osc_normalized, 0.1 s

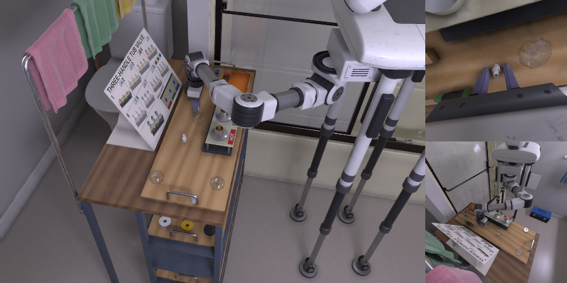R 703 -123 29, 0 0 -100, 19 98 0, 31. Camera 663 1103 1096, -2 -69 -72, -100 1 2

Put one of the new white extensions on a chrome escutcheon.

[0.000, 0.000, 0.000, 0.000, 0.000, 0.000, 0.55]
